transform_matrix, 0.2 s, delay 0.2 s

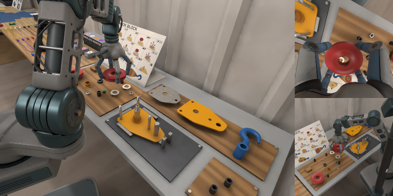R 451 254 128, 0 1 -100, 7 100 1, 103, tips 0 -60 157, 60 0 157, 0 62 157, -62 0 158. Base. Camera 252 -461 540, 38 70 -60, 90 -44 5
matrix: -0.998 0.068 0.002 0.451 0.068 0.998 0.009 0.254 -0.002 0.009 -1.000 0.128; gripper: 0.103; thumb: 0.000 -0.060 0.157; index: 0.060 0.000 0.157; middle: 0.000 0.062 0.157; ring: -0.062 0.000 0.158
base: 0.000 0.000 0.000

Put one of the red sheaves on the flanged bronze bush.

matrix: -0.998 0.069 0.000 0.461 0.069 0.998 0.005 0.157 0.000 0.005 -1.000 0.137; gripper: 0.088; thumb: 0.000 -0.038 0.155; index: 0.025 0.001 0.150; middle: -0.001 0.026 0.150; ring: -0.025 0.001 0.151
